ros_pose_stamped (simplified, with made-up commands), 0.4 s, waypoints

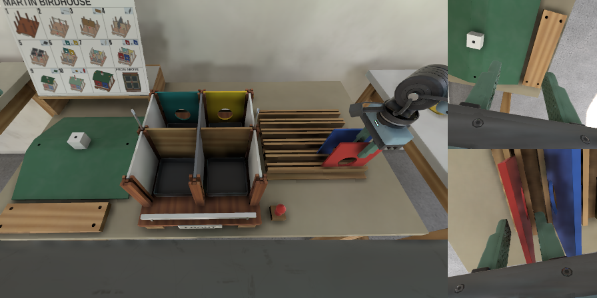R 483 -390 874, 0 0 -100, 100 1 0, 30. L 424 410 1103, -1 1 -100, -100 -2 1, 50. Base. Head 0 56. Camera 178 0 1317, 57 0 -82, 0 -100 0
right_pose: {position: {x: 0.4830, y: -0.3901, z: 0.8741}, orientation: {x: -0.702, y: -0.712, z: 0.001, w: 0.000}}
right_gripper: {position: 0.0304}
left_pose: {position: {x: 0.4236, y: 0.4098, z: 1.1035}, orientation: {x: 0.713, y: -0.701, z: -0.005, w: 0.000}}
left_gripper: {position: 0.0501}
base: {forward: 0.0000, left: 0.0000, turn_left: 0.000}
head: {pan: -0.002, tilt: 0.970}

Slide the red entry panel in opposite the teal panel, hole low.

right_pose: {position: {x: 0.4831, y: -0.3902, z: 0.8740}, orientation: {x: -0.702, y: -0.712, z: -0.002, w: 0.003}}
right_gripper: {position: 0.0004}
left_pose: {position: {x: 0.4234, y: 0.4096, z: 1.1035}, orientation: {x: 0.713, y: -0.701, z: -0.005, w: 0.000}}
base: {forward: 0.0001, left: 0.0001, turn_left: 0.000}
